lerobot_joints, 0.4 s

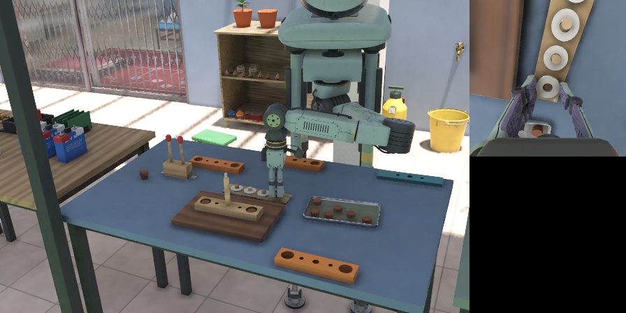R joints -40 92 77 132 -100 -98 -4, 538 -155 40, 0 0 -100, -100 0 0, 40. Torso joints 589. Base. Camera 1984 62 826, -88 -22 -42, -21 98 -6
{"j1.pos": -39.6, "j2.pos": 92.2, "j3.pos": 77.1, "j4.pos": 132.2, "j5.pos": -100.2, "j6.pos": -98.0, "j7.pos": -3.6, "grip.pos": 33, "t1.pos": 589.3, "forward.pos": 0.0, "left.pos": 0.0, "turn_left.pos": 0.0}

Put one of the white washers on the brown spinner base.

{"j1.pos": -35.2, "j2.pos": 102.3, "j3.pos": 70.4, "j4.pos": 121.6, "j5.pos": -110.9, "j6.pos": -99.7, "j7.pos": -0.3, "grip.pos": 30, "t1.pos": 588.7, "forward.pos": -0.2, "left.pos": -0.1, "turn_left.pos": 0.0}
